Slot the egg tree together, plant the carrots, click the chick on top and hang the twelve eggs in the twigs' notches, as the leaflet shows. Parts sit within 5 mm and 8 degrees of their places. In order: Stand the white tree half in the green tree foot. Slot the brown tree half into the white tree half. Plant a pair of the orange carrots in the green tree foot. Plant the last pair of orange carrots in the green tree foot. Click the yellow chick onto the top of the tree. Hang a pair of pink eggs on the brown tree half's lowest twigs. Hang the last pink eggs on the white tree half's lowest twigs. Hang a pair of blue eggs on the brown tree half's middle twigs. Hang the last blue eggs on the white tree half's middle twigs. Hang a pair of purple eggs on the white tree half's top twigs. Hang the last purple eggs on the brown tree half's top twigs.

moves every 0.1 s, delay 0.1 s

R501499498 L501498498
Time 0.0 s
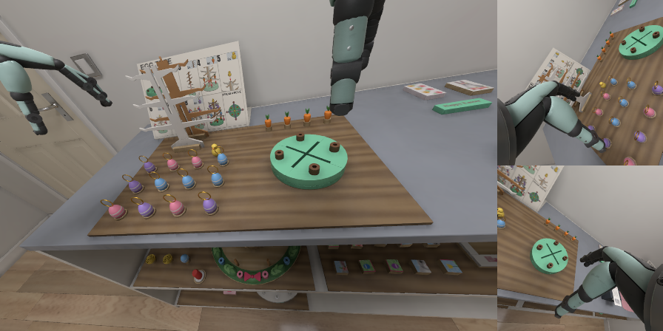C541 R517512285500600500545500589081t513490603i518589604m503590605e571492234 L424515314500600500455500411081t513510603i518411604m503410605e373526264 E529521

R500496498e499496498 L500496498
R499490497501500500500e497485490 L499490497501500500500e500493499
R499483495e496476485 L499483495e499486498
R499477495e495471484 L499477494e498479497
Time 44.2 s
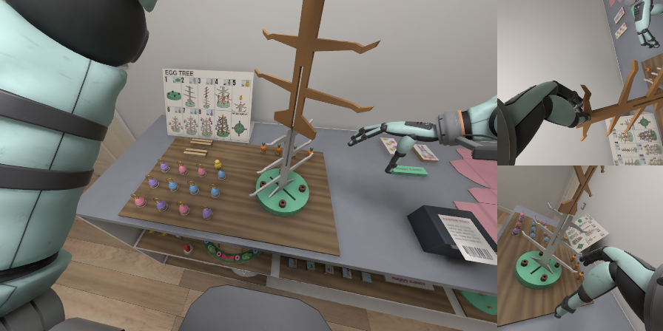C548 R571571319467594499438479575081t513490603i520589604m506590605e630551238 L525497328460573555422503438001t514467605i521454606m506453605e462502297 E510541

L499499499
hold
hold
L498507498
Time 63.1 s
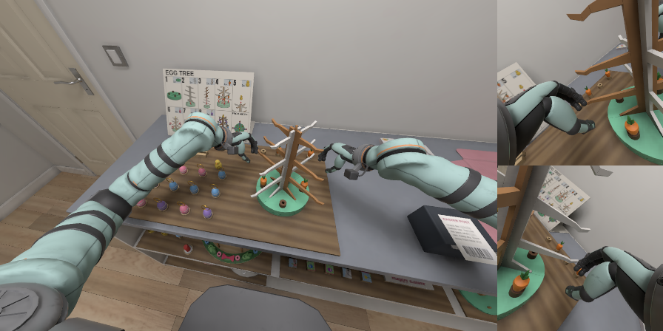C548 R561597341480596519481477596029t513518604i520560606m506560605e623565254 L498593350537592492449513415029t513481605i520440606m505440606e414588298 E510541

R512501546500492494500 L507507547497510497500
R503510548499493493500 L519518542498508497500
R495519545500496493500 L528522536499506497500
R490525538500498493500 L534524529500504496500
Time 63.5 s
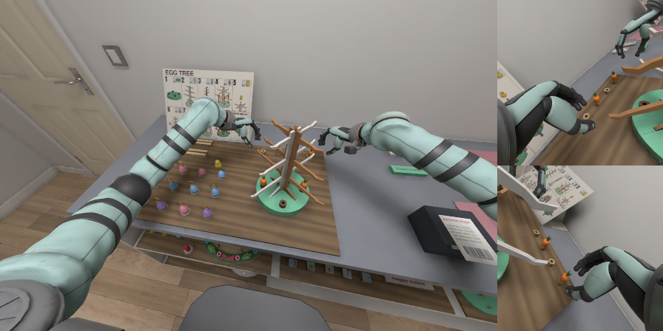C549 R564601361487598516470481593029t513518604i520560606m506560605e612566268 L505599369540590482438512422029t513481605i520440606m505440606e429584304 E510541

R490525526501499493500 L539524524501503495500
R492521514501500495500 L540523519501502495500
R494512505501500497500 L533521511500501495500
L524518504500501497500
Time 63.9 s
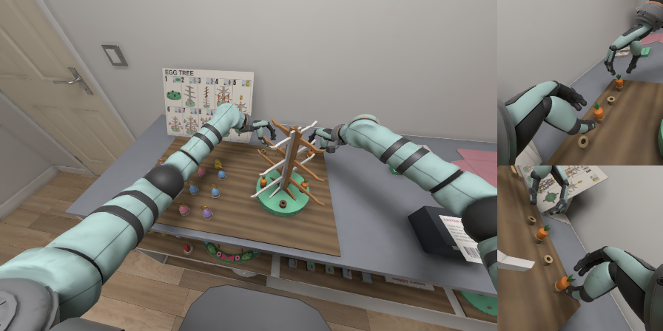C549 R561610369494599516467483593029t513518604i520560606m506560605e604570274 L521609378547586479436516425029t513481605i520440606m505440606e450580307 E510541

L513510500
R499499499 L504503497
L499500497
hold
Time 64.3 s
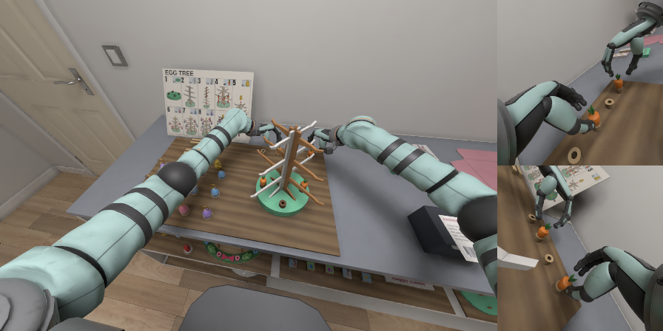C549 R561611370495599516467483593029t513518604i520560606m506560605e604570275 L525612379547585479436517425029t513481605i520440606m505440606e454578307 E510541

hold
hold
L499498498500500499500
R499499499 L500499497
R498505500 L503505496
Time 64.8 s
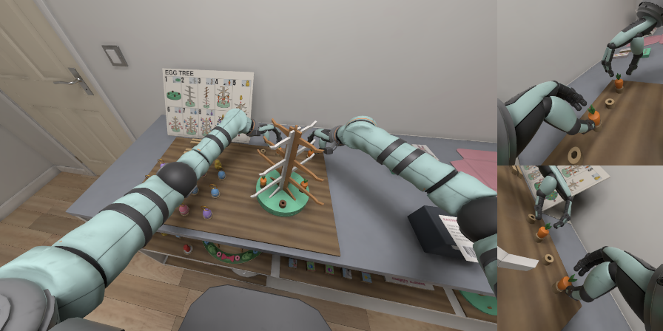C549 R561611370495599516467483593029t513518604i520560606m506560605e604570275 L525612379548585479436518425029t513481605i520440606m505440606e454579307 E510541

R498511500t500501501i500497500m500497500 L505510494t500495500i500505500m500503500
R499514501t500504501i500494500m500494500 L506511494t500493500i500508500m500506500
R499512501 L505509495i500507499
R499506500t500506500i500494500m500495500 L503504496t500496499m500505499
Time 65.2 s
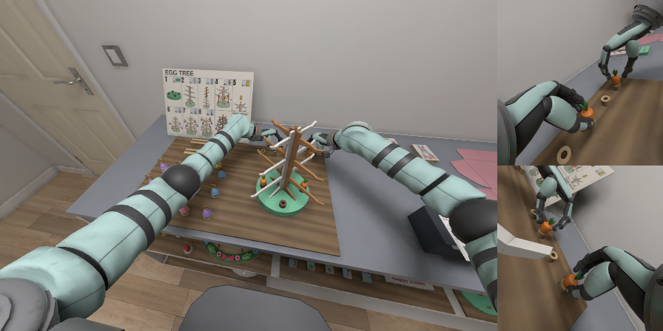C549 R561617371494599516467483593022t513521605i520556606m506555606e602573275 L528618378548585479436518425019t513477605i520446606m505444606e457580305 E510541

Rt500502499i500498499m500499499 Lt500495498i499504498m500501499
Rt500506498i500497499m500497499 L499498497t501493498i499504499
Lt501494499
Lt501496499
